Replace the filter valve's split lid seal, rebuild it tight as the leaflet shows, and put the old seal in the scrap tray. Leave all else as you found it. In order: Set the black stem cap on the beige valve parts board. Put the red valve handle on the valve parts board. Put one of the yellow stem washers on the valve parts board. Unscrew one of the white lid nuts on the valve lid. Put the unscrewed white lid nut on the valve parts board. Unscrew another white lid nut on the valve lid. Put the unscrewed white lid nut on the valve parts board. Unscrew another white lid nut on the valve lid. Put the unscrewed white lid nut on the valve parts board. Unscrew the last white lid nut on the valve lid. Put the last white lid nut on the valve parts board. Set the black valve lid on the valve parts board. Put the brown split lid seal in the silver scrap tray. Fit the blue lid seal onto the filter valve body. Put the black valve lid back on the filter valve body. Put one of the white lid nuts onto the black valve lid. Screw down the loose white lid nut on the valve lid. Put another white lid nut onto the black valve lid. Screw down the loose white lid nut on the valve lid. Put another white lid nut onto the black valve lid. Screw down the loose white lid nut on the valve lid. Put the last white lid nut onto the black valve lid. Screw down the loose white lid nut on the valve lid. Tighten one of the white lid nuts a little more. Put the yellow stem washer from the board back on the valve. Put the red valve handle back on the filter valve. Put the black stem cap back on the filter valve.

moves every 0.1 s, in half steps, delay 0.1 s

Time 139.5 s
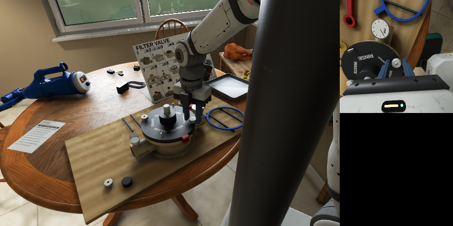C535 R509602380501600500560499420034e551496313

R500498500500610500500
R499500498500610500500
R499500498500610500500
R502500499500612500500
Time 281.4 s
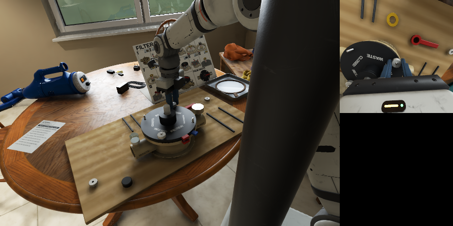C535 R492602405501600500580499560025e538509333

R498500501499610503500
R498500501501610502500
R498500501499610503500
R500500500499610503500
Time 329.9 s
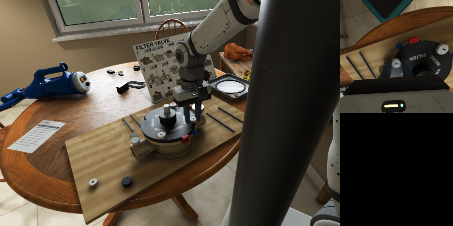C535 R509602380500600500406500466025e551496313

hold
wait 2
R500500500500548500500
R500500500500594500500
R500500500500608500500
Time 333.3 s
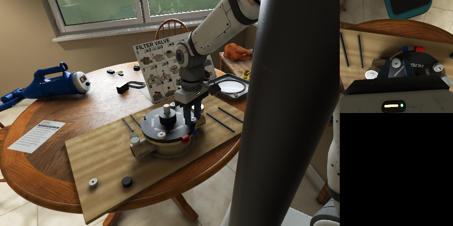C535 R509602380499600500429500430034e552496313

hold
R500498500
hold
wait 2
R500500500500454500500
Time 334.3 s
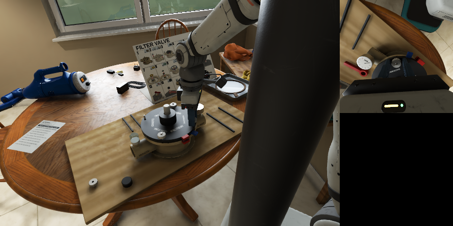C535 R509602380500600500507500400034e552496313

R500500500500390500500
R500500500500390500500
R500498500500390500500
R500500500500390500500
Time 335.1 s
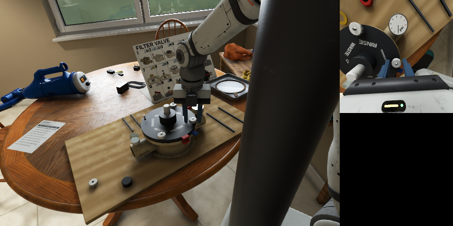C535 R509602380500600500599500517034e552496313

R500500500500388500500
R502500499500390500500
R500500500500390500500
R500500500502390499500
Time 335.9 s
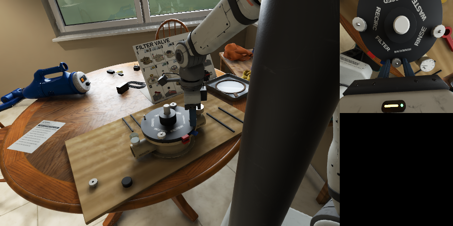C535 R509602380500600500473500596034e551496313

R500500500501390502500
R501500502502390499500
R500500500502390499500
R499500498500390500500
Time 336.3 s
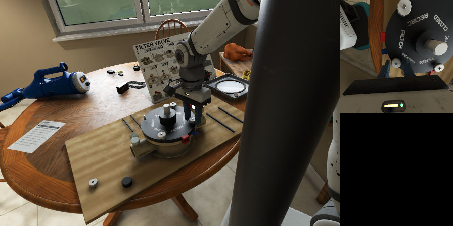C535 R509602380500600500411500545034e551496313

R500500500500390500500
R501500502501390502500
R500498500501396502500
R500498500500436500500
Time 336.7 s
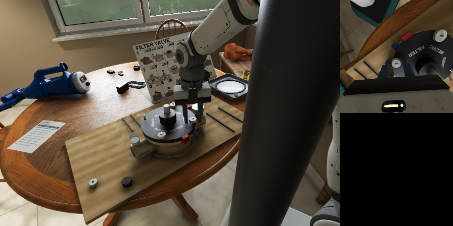C535 R509602380500600500403500476034e552496313

R500500500500478500500
hold
R500500500500500500480
hold
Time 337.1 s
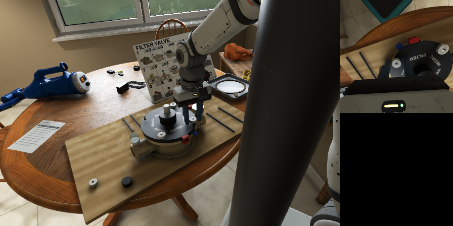C535 R509602380500600500406500466032e551496313

R500500500
hold
hold
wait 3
R502498499500546500500
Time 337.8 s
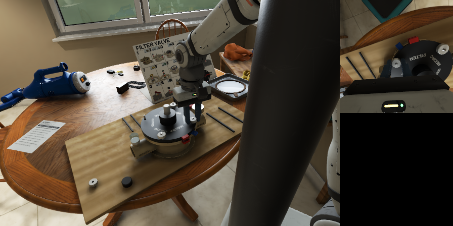C535 R509602380500600500406500466025e551496313

R502498499500594500500
R500498500500610500500
R500498500500610500500
R500498500500610500500
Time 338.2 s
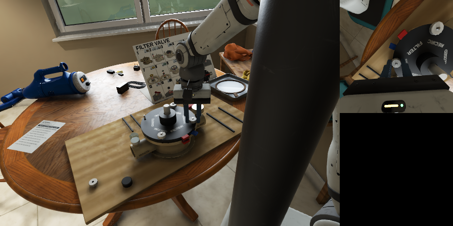C535 R509603380500600500405500531025e552496313

R500498500500610500500
R500500500498610501500
R500500500498610501500
R500498500497610499500
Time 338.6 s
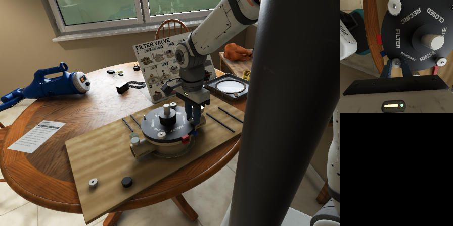C535 R509603380500600500459500591025e552496313

R500498500497612499500
R500498500498612501500
R500500500498610501500
R498500501498610501500
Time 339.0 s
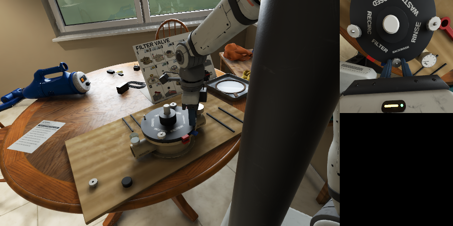C535 R509603380500600501540499592025e552496313

R498500501498610501500
R498500501498610501500
R498498501498610501500
R500498500499612503500
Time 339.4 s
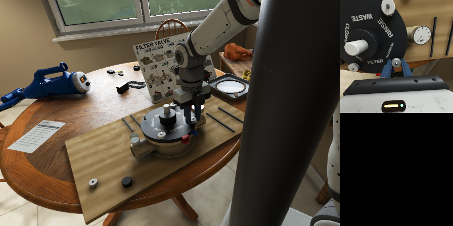C535 R509603380501600500597499522025e551496313

R501500502499612503500
R501500502499610503500
R501500502499610503500
R501500502499610503500
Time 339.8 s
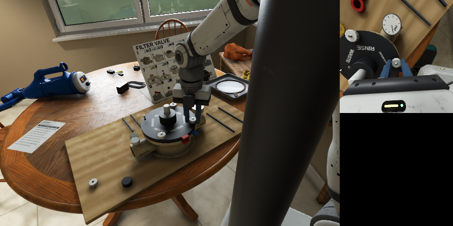C535 R509603380501600500587500451025e551496313

R501498502500610500500
R501498502500612500500
R501500502500612500500
R501500502500610500500
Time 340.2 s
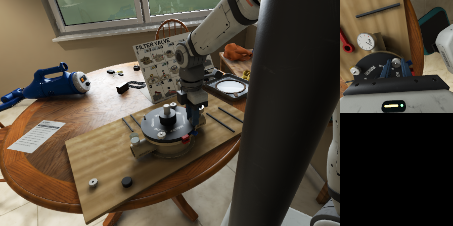C535 R509603380500600500522500402025e551496313

R503500501500610500500
R502500499500610500500
R502498499498602501514
R502498499498564501508
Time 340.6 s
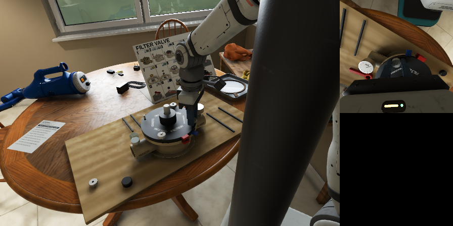C535 R509603380500600500443500418025e551496313

R502498499500524500500
hold
hold
hold
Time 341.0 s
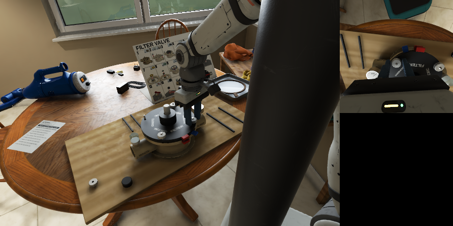C535 R509602380500600501428500430033e552496313

R500500500500452500500
R500500500500406500500
R500500500500392500500
R500500500500390500500
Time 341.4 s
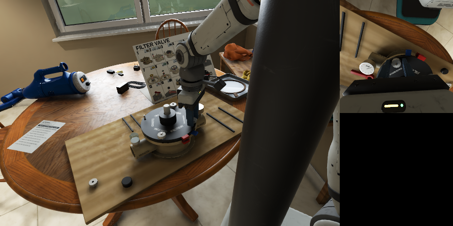C535 R509603380500600500486500401033e552496313

R500500500500390500500
R500500500500390500500
R500500500500390500500
R500500500501390502500
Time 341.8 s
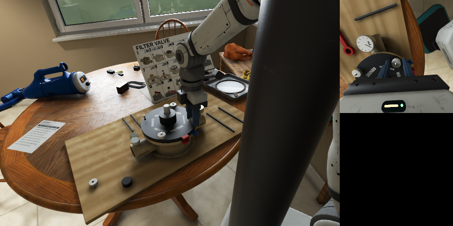C535 R509603380500600500555500417033e551496313

R500500500501390502500
R500500500502388499500
R500500500502388499500
R500498500500390500500
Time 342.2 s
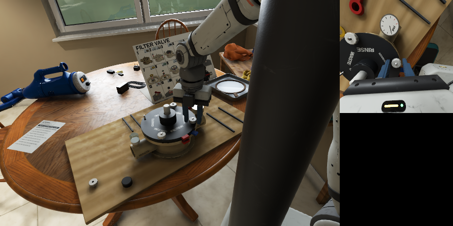C535 R509603380500600500599500486033e551496313

R500498500500390500500
R500500500500390500500
R500500500500390500500
R500500500500390500500
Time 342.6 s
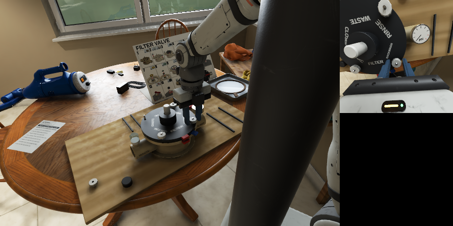C535 R509603380500600499570500571033e551496313

R500500500503390501500
R500500500503390501500
R500498500500390500500
R500500500500390500500
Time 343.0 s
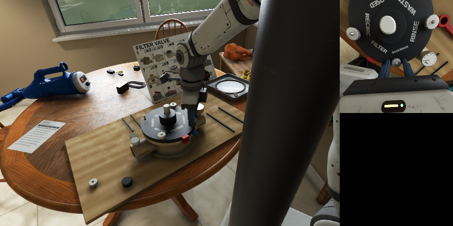C535 R509603380500600500505500600033e551496313

R500500500502390499500
R502500499502390499500
R500500500500390500500
R500500500500390500500
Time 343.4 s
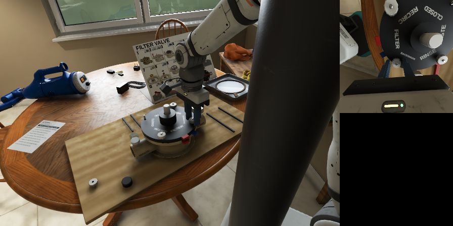C535 R509603380500600500429500571033e551496313

R500498500501390502500
R500498500501388502500
R500500500500388500500
R500500500502398499500
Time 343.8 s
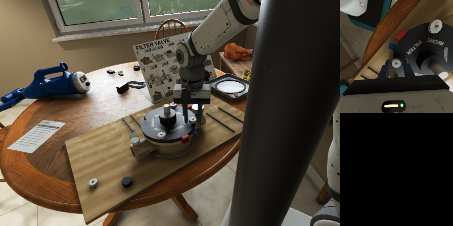C535 R509603380500600500401500485033e551496313

R500500500501436502500
hold
R500500500500498500500
R500500500502500499480
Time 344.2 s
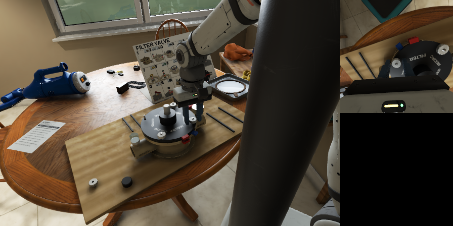C535 R509603380500600500406500466033e552496313

hold
hold
hold
hold
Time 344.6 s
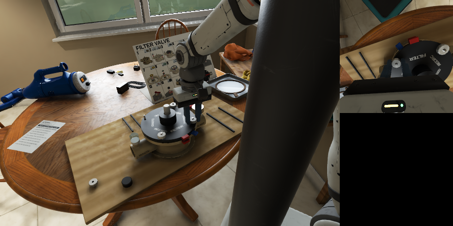C535 R509603380500600501406500466024e552496313

hold
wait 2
R500500500497542499500
R500500500497584499500
R500500500500598500500
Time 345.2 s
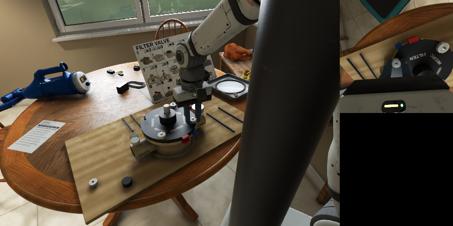C535 R509603380500600500400500497024e551496313

R500500500500598500500
R500500500500598500500
R500500500500598500500
R500500500498598501500
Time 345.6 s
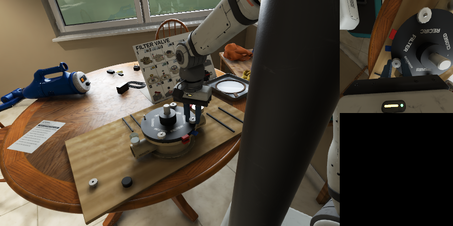C535 R509603380500600500418500558024e552496313

R500500500498598501500
R500500500497600499500
R500500500497600499500
R500500500497598499500
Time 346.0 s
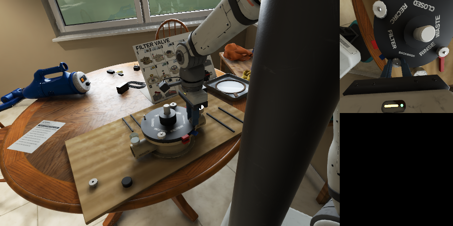C535 R509603380500600500489500599024e551496313

R500500500498598501500
R500500500498598501500
R500500500498598501500
R500500500498600501500
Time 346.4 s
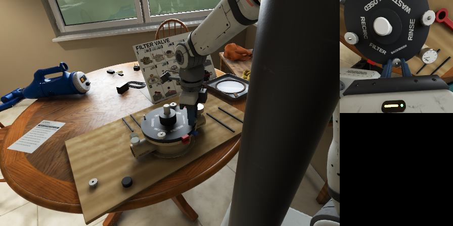C535 R509603380500600501551499586024e551496313

R500500500498600501500
R500500500498598501500
R500500500498596501500
R500500500498582501500
